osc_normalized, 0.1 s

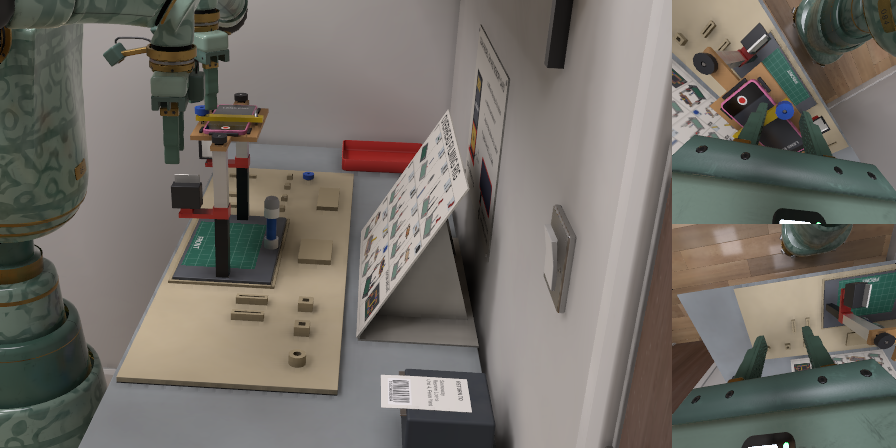R 379 -269 300, 0 1 -100, -9 100 1, 50. L 373 -3 301, 3 0 -100, -65 76 -2, 46. Base. Camera 656 -1549 741, -3 92 -39, 100 5 4

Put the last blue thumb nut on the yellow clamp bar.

[0.000, 0.000, 0.000, 0.000, 0.000, 0.000, 0.09, 0.019, 0.037, 0.056, 0.000, 0.002, 0.055, 0.12, 0.000, 0.000, 0.000]
